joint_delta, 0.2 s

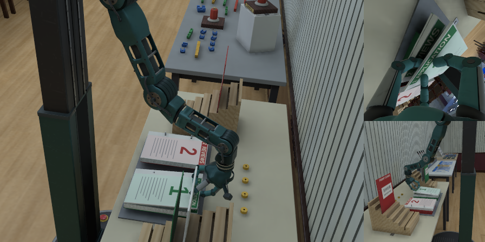R joints 17 20 54 1 -71 161, 371 -116 812, -60 -2 -80, -80 -2 60, 26, tips 0 -8 148, 24 14 136, -24 14 135. Torso joints 819. Base. Camera 445 -1264 1900, -10 82 -57, 99 16 6

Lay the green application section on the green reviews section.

R500500501500500500519t500482491i505503503m494503504 B500500500
